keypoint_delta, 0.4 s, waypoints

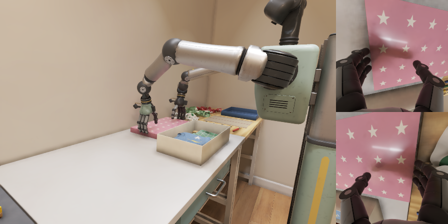R 80 300 1321, -14 97 -20, 53 25 81, 100, tips 0 -60 145, 23 58 147, 0 58 147, -23 58 147. L -91 300 1067, 15 97 21, 53 -26 81, 100, tips 0 59 145, 23 -58 147, 0 -58 147, -23 -58 147. Base. Camera 352, 1 19 98, 100 -5 0

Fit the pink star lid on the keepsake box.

R499508500503500504498498497t500500500i500500500m500500499r500500500 L500508500497501496502498503t500500500i500499500m500500500r500500500 B500500500
